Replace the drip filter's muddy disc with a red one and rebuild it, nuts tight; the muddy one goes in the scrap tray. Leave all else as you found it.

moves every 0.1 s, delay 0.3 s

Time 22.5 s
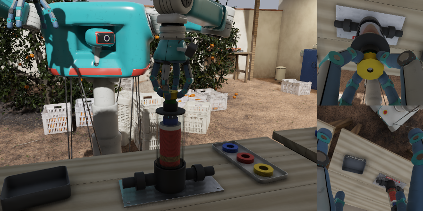C515 R404489456500600501600500494126t500427623i572500623m500572623r428500623e334453469 L509531400500600500474500403029t500521623i521500622m500478622r478500622e547486462

L499497501501444500500
L499497501501444500500
L499497501500444500500
L499497501500444500500
L499497501501444501500
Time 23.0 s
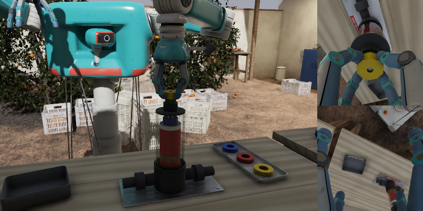C515 R404489456500600501600500494126t500427623i572500623m500572623r428500623e334453469 L509531401500600500572500431029t500521623i521500622m500478623r478500622e547487462

L499497501501444501500
L499497501500444500500
L500497501500448500500e498506499
L500497501500468500500
L500497501500488500500
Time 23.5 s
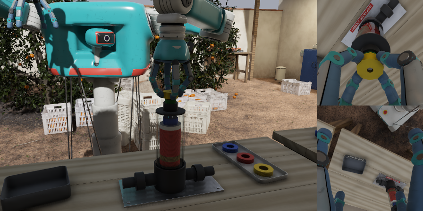C515 R404489456500600501600500494126t500427623i572500623m500572623r428500623e334453469 L509531401500600500596500529029t500521623i521500622m500478623r478500622e546489462

Li468500479
hold
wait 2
L500496501
hold
hold
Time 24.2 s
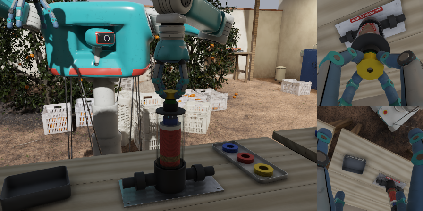C515 R404489456500600501600500494126t500427623i572500623m500572623r428500623e334453469 L509531401500600500577500564029t500521623i521500622m500478623r478500622e546491462

L500496501500502501500t500487494i482500492m500520491r519500491
L500496501500505501500t500499500i499500500m500501500r501500500
L500496501500509500500t500502500i501500500m500499500r499500500
L500496501499515500500t500503500i502500500m500498500r498500500
L500497501499531500500t500503499i503500499m500497499r497500499
L500499501500547500500t500504499i504500499m500496499r495500499
L500499501500554500500t500504500i505500500m500496500r496500500
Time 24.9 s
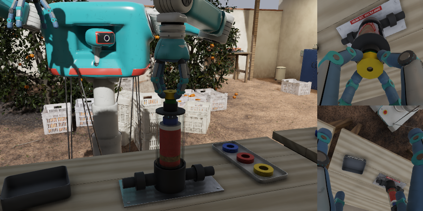C515 R404489456500600501600500494126t500427623i572500623m500572623r428500623e334453469 L509531401500600500583500556034t500523623i523500623m500476624r476500623e546490461

L500499501499555500500
L500499501499555500500i502500501
L499499501499556500500
L500499501499556500500
L500499502499555500500
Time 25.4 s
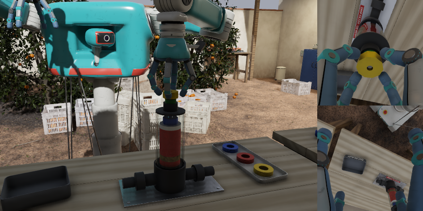C515 R404489456500600501600500494126t500427623i572500623m500572623r428500623e334453469 L509530401500600500598500478043t500528623i528500622m500472623r472500623e547488461

L500498501499556500500
L500498501499556500500
L500498501499556500500
L500499501499555500500
L500499501499555500500
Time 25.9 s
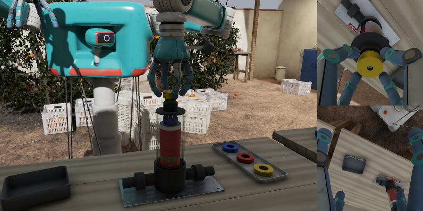C515 R404489456500600501600500494126t500427623i572500623m500572623r428500623e334453469 L509530401500600500518500402044t500528623i529500623m500472623r472500623e547487462

L500498501500556500500
L500498501500556500500
L500499501499556500500
L500498501499556500500
L500498501499555501500
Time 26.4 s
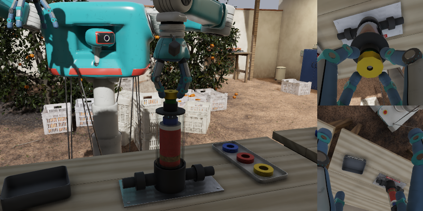C515 R404489456500600501600500494126t500427623i572500623m500572623r428500623e334453469 L509530401500600500423500436044t500528623i529500623m500472623r472500623e547485462

L500498501499555501500
L500499501499556500500
L500499501499556500500
L500499501499555500500
L501498501499555500500
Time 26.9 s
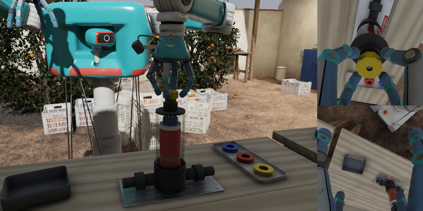C515 R404489456500600501600500494126t500427623i572500623m500572623r428500623e334453469 L508530401499600500403499525044t500528623i529500623m500472623r472500623e547484462

L501498501499556500500
L500498501499556500500
L499499501500552500500
L500499501500532500500
L500498501
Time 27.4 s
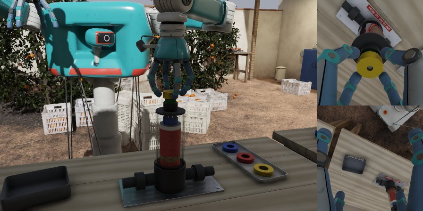C515 R404489456500600501600500494126t500427623i572500623m500572623r428500623e334453469 L509530401500600500486500599044t500528623i529500623m500472623r472500623e548483462

hold
L500498501500500500500
hold
Lt500496500i496500500m500504500r503500500
L500499501500498500500t500495500i495500500m500505500r504500500
L500499501499496500500i495500500m500505500
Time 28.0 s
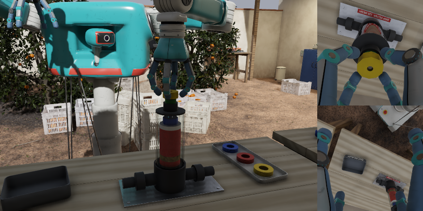C515 R404489456500600501600500494126t500427623i572500623m500572623r428500623e334453469 L509530401500600500524500597044t500528623i529500623m500472623r472500623e547483462

L500499501500493500500t500495500i495500500m500505500r504500500
L500499501500487500500t500495500i495500500m500505500r504500500
L500499501500470500500t500498500i499500500m500501500r500500501
L500499501501453500500t500487494i481500491m500520491r519500492
L500499501501446500500t500476485i466500477m500535477r534500478
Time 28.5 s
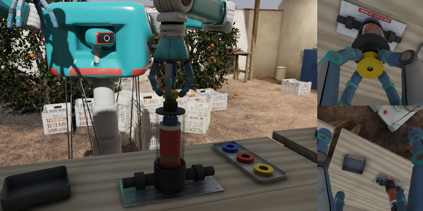C515 R404489456500600501600500494126t500427623i572500623m500572623r428500623e334453469 L509531401500600500518500598034t500523623i524500623m500476623r475500623e548483462

L500499501501444499500t500473482i462500472m500538471r537500473
L500498501501444499500t500476485i465500476m500536475r534500477e499504500
L500498501500444500500i465500475m500536474r534500476
L500498502500443500500t500474483i464500473m500538472r536500474
L500498502501444500500i463500473
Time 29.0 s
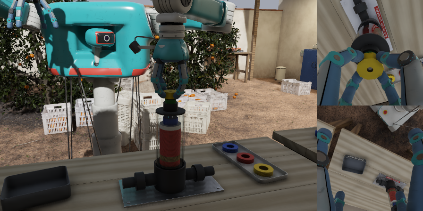C515 R404489456500600501600500494126t500427623i572500623m500572623r428500623e334453469 L509531401500600500440500580029t500520622i521500622m500478623r478500622e547483462

L500498502501444500500m500538471r537500473
L500498502501444500500
L500498502501444500500
L500498502501444500500
L500498502501444500500
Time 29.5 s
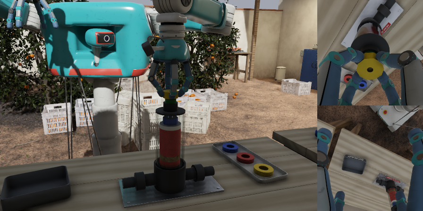C515 R404489456500600501600500494126t500427623i572500623m500572623r428500623e334453469 L509531400500600500403500476029t500520622i521500622m500478622r478500622e547485462

L500498502501445500500
L499498502501444500500e499504500
L499497502501444500500
L499497502500444500500
L499498502500444500500t500473482i462500472m500539470r537500472
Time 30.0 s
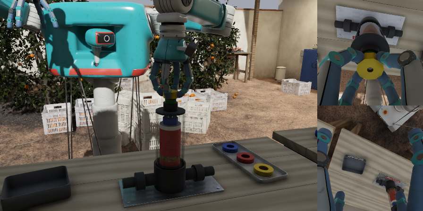C515 R404489456500600501600500494126t500427623i572500623m500572623r428500623e334453469 L509531400500600500474500403029t500520622i521500622m500479622r478500622e547485462

L499497502501444501500
L499497501501444501500
L499497501501444500500e498506500
L499497501500444500500
L499497501500445500500i462500471m500539469r538500471
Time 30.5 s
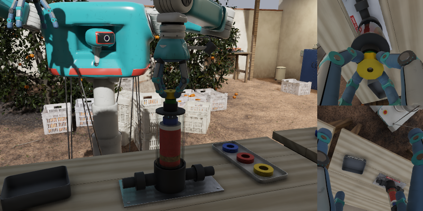C515 R404489456500600501600500494126t500427623i572500623m500572623r428500623e334453469 L509531401500600500564500423029t500520622i521500622m500479622r478500622e547487462

L499497501500444500500
L499497501500444501500
L499497500500448501500
L500497500501468500500
L500497500500489500500
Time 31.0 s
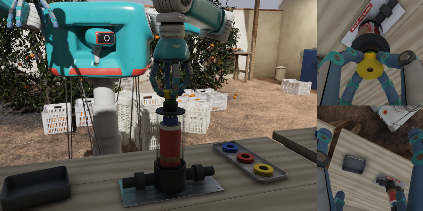C515 R404489456500600501600500494126t500427623i572500623m500572623r428500623e334453469 L509531401501600500596499529029t500520622i521500622m500479622r478500622e546489462

hold
hold
L500497500500502500500t500478487i469500480m500532479r531500480
L500497500500505500500t500492497i488500495m500513495r512500495
L500497500499509500500t500501500i501500500m500499500r499500500
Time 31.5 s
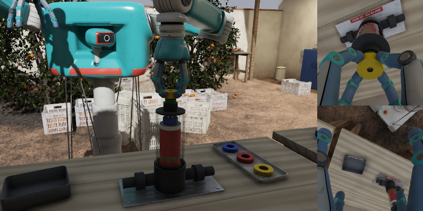C515 R404489456500600501600500494126t500427623i572500623m500572623r428500623e334453469 L509531401500600500577500564029t500520622i521500622m500479622r478500622e546490461

L500498501499515500500t500502500i502500500m500498500r498500500
L500498501499532500500t500503500i502500500m500497500r497500500
L500498501500549500500t500503500i503500500m500497500r497500500
L500499501500555500500m500497500
L500499501499556500500t500502500r499500500
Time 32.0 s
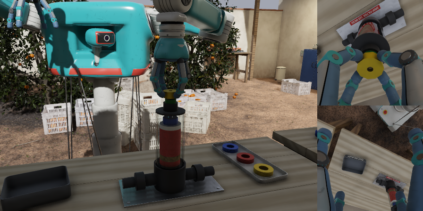C515 R404489456500600501600500494126t500427623i572500623m500572623r428500623e334453469 L509530401500600500588500547034t500523623i524500623m500476623r475500623e546490461

L500499501499557500500i502500500m500498500r499500500
L500499501499557500500t500502500i502500500m500498500r499500500
L500499501499557500500i502500500
L500498501500557500500t500502500r499500500
L500498501500557500500
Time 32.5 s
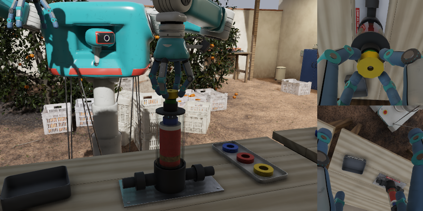C515 R404489456500600501600500494126t500427623i572500623m500572623r428500623e334453469 L508530401500600500590500456040t500526623i526500623m500473623r473500623e547488462

L500498501499557500500r499500500
L501499501499556500500
L501499501499556500500
L500498501499557500500
L499498501499557500500
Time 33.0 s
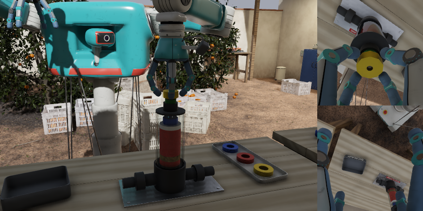C515 R404489456500600501600500494126t500427623i572500623m500572623r428500623e334453469 L508530401500600500503500400044t500529623i528500623m500472623r472500623e547486461

L500499501500557500500
L500498501500557500500
L500498501499556501500
L500499501499556501500
L500499501499557500500
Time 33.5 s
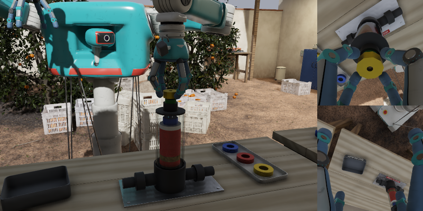C515 R404489456500600501600500494126t500427623i572500623m500572623r428500623e334453469 L509530401500600500409501460044t500529623i528500623m500472623r471500623e547485462

L500498501499557500500
L500498501499556500500
L501499501499557500500
L501499501499557500500
L500498501500557500500
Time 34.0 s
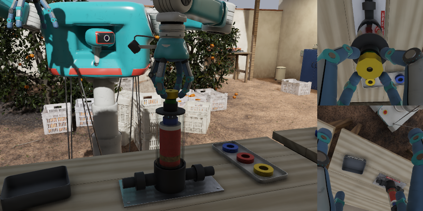C515 R404489456500600501600500494126t500427623i572500623m500572623r428500623e334453469 L508530401500600500415500552044t500529623i528500623m500472623r471500623e547484462

L499498501500557500500
L499499501499552500500
L500498501499532500500
L501498501500511500500
L500498501500502500500
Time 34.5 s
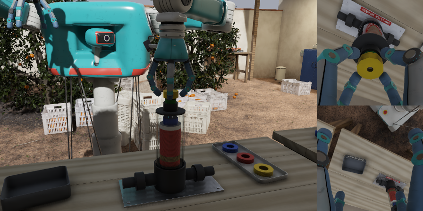C515 R404489456500600501600500494126t500427623i572500623m500572623r428500623e334453469 L508530401500600500517500599044t500529623i528500623m500472623r471500623e547483462

hold
Lt500497500i497500500m500504500r503500500
L500499501500498500500t500491500i496500500m500505500r504500500
L500499501500495500500t500496500
L500499501500492500500t500496500i496500500m500505500r504500500
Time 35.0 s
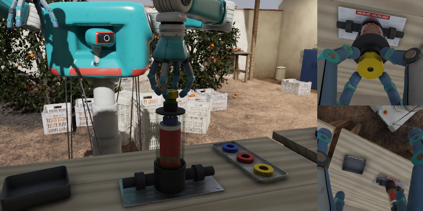C515 R404489456500600501600500494126t500427623i572500623m500572623r428500623e334453469 L509530401500600500535500594044t500529623i528500623m500472623r471500623e547483462

L500498501500487500500t500501500i496500500m500505500r504500500
L500498501500470500500i496500500m500501500r504500500
L500498501500453500500t500494498i492500497m500510496r508500497
L500499501500445500500t500479490i474500486m500528484r527500486
L500499501501444500500t500469480i461500469m500541467r540500469e499506500
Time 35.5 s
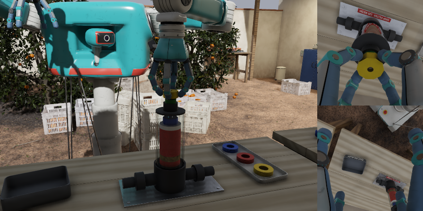C515 R404489456500600501600500494126t500427623i572500623m500572623r428500623e334453469 L509530401500600500523500597034t500524623i523500623m500476624r476500623e547483462

L500498501501444500500t500473484i465500475m500537473r536500475
L500498502501443500500t500477487i470500480m500533478r532500479
L500497502500444500500
L500497502500444500500t500476485i468500478m500535476r534500477
L500497502501444500500t500473482i464500473m500539471r538500472
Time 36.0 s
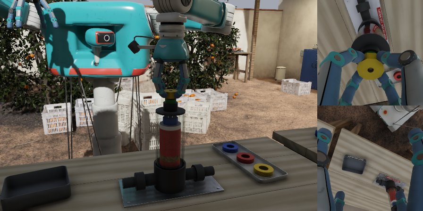C515 R404489456500600501600500494126t500427623i572500623m500572623r428500623e334453469 L508531400500600500424500565030t500521622i520500622m500478622r478500622e547484461

L500497502501444500500t500470479i461500468m500541466r541500467
L499497502501444500500t500469478i460500466m500543464r542500465
L499497502500444500500
L499497502500444500500
L499497502501444500500
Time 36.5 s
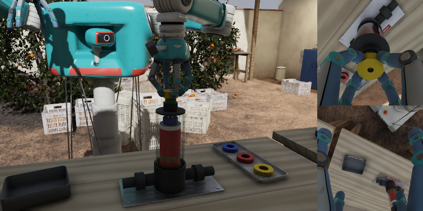C515 R404489456500600501600500494126t500427623i572500623m500572623r428500623e334453469 L509531400500600500406500465029t500521622i520500622m500479622r478500622e547485462

L499497502501444500500
L499497502500444500500
L499497502500444500500
L499497501501444501500
L499496501501444501500
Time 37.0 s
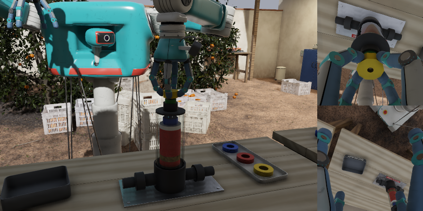C515 R404489456500600501600500494126t500427623i572500623m500572623r428500623e334453469 L509531400500600500485500401029t500521622i520500622m500479622r478500622e547486462

L499495501500444500500
L499495501500443500500e498506499
L499494501500444500500e498505499
L499493501500444501500
L499493500500444501500
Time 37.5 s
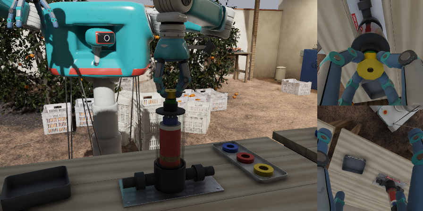C515 R404489456500600501600500494126t500427623i572500623m500572623r428500623e334453469 L509531401500600500573500431029t500521622i520500622m500479622r478500622e547487462

L500498501501444500500
L500499501501447500500
L500499501501467500500
L500499501500489500500
Lt500471480i462499470m500541468r539499469
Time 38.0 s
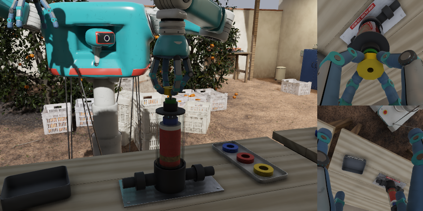C515 R404489456500600501600500494126t500427623i572500623m500572623r428500623e334453469 L509529401500600500592500540029t500521622i520500622m500479622r478500622e546489461

Lt500476486i468499478m500535477r534499477
Lt500477487i470499480m500533479r532499479
Li469499480r532499479
L500499501i469499480r532499479
L500500501i469499480r532499479
Li469499480r532499479
Li469499480r532499479
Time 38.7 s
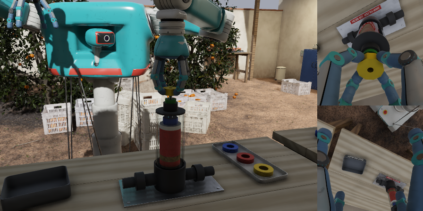C515 R404489456500600501600500494126t500427623i572500623m500572623r428500623e334453469 L509529401500600500582500557030t500521622i520500622m500478622r478500622e546489461

Li469499480r532499479
Li469498480r532498479
L500492501500505500500i469498480r532498479
L501481503500513500500i469498480r532498479
L508483514500519500500i469498480r532498479
L520498533500521500500i469498480r532498479
L529517542500522500500i469498480r532498479
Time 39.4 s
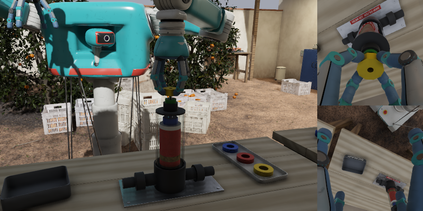C515 R404489456500600501600500494126t500427623i572500623m500572623r428500623e334453469 L509528401500600500584500554030t500521622i520500622m500478622r478500622e546489461

L531534539500524500500t500475485i467498478m500535476r534498477
L528546530500524500500t500476486i468498479m500534477r533498478
L527552521500523500500t500477487i469498480m500533479r532498479
L527555515500521501500i469498480r532498479
L527556512500520501500i469498480r532498479
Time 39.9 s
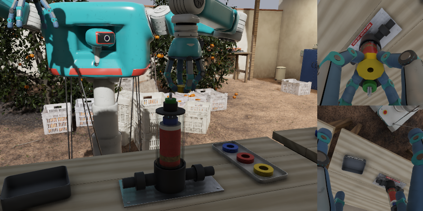C515 R404489457500600501600500494126t500427623i572500623m500572623r428500623e334453469 L520533416500600500599500516030t500521622i520500622m500478622r478500622e562490474

L527557513500520500500i469498480r532498479
L527556514499519500500t500475485i468498478m500535476r534498477
L525554515499516500500t500477487i469498480m500533479r532498479
L520549515499512500500t500475485i468498478m500535476r534498477
L513541511499508500500t500477487i469498480m500533479r532498479
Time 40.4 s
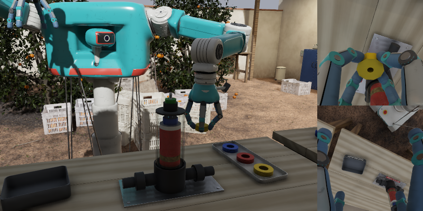C515 R404489456500600501600500494126t500427623i572500623m500572623r428500623e334453469 L535564425500600501597501475030t500521622i520500622m500478622r478500622e570499487

L506529506i469498480r532498479
L502519503500501499500i469498480r532498479
L500512501i469498480r532498479
L500506500500500500500i469498480r532498479
Li469498480r532498479
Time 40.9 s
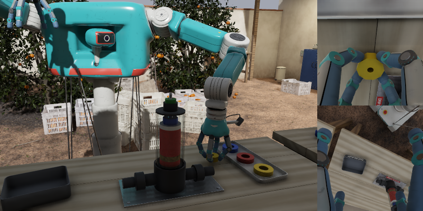C515 R404489456500600501600500494126t500427623i572500623m500572623r428500623e334453469 L544590431499600500590500456030t500521622i520500622m500478622r478500622e571509493

L500501501t500474484i466498476m500537474r536498475
R501499500 Lt500471481i463498471m500540469r539498470
Lt500469477i460498466m500543464r541498465
Lt500482491i476499486m500526486r525499486
Lt500501500i500500501m500500501r500500501
L500500501t500502500i501500500m500499500r499500500
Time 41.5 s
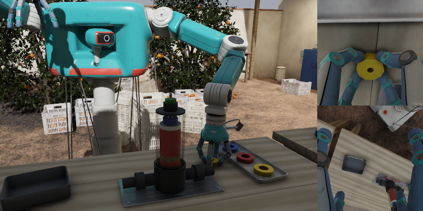C515 R404489456500600500600500494126t500427623i572500623m500572623r428500623e334453469 L544593431500600500590500456030t500521622i520500622m500478622r478500622e570510493

L500499501t500503500i502500500m500498500r498500500
L500493500500501500500t500503500i503500500m500497500r497500500
L500481500t500508501i509500501m500491500r492500500
L496465497500507500500t500509501i511500501m500490500r490500500
L490451493500516500500t500507501i509500501m500492500r493500500
L485444487499525500500m500496500
L482442481498532500500
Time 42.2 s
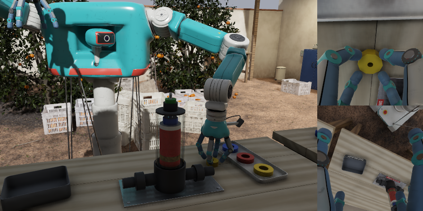C515 R404489456500600501600500494126t500427623i572500623m500572623r428500623e334453469 L544587431500600500589500454043t500528623i526500623m500472623r472500623e571508493

L481441478498535500500
L482441476497537499500
L482442475496540498500
L480444475496542498500
L475446474498543498500
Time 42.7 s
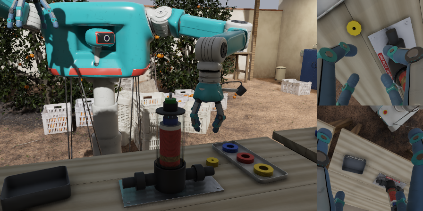C515 R404489456500600501600500494126t500427623i572500623m500572623r428500623e334453469 L535557421500600497551498414054t500533623i533500623m500466623r467500623e571496487

L468450473500546498500
L461463475502545498500
L456480478504543498500
L464501484504532499500
L483522494502515500500
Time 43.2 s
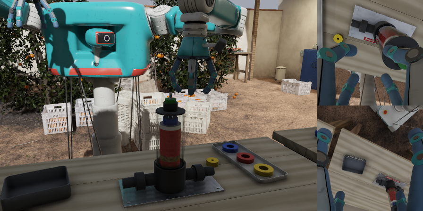C515 R404489456500600500600500494126t500427623i572500623m500572623r428500623e334453469 L523530408499600494479494402054t500533623i533500623m500466623r467500623e560486472

L497531500500504500500
L502528501
L500518501
L500507501
L500500501
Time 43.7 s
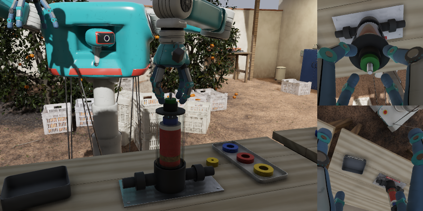C515 R404489456500600501600500494126t500427623i572500623m500572623r428500623e334453469 L509535401500600501437500422054t500533623i533500623m500466623r467500623e547488462

hold
hold
L500498501t500491500i491500500m500508500r508500500
Lt500488500i488500500m500512500r511500500
L501497502t500488500i487500500m500512500r512500500
Lt500494500i494500500m500506500r507500500
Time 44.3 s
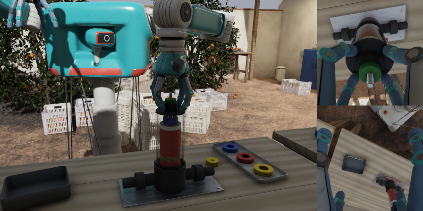C515 R404489456500600501600500494126t500427623i572500623m500572623r428500623e334453469 L509539401500600500438500422054t500533623i533500623m500466623r467500623e547490462

L500498501t500500499m500506500r505500500
L500498501t500492497i489500496m500509497r508500497
L500492501t500480490i472500485m500526486r525500487
L500485501t500476488i468500481m500529482r529500483
L500475501i469500480m500529481r529500482
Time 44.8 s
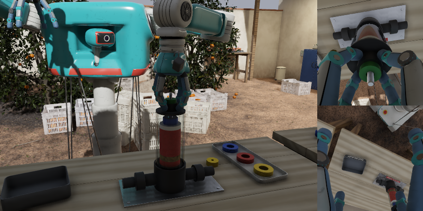C515 R404489456500600501600500494126t500427623i572500623m500572623r428500623e334453469 L509538401500600500438500422033t500523624i524500624m500477624r477500623e547490462

L500466501t500480490i473500484m500526485r525500486
L500455501i472500484
L500446501t500478488i470500481m500528483r528500483
Re499500500 L500441501t500476487i468500479m500530481r530500481e495461498
L500439501t500476486i467500478m500531480r531500480e494454500
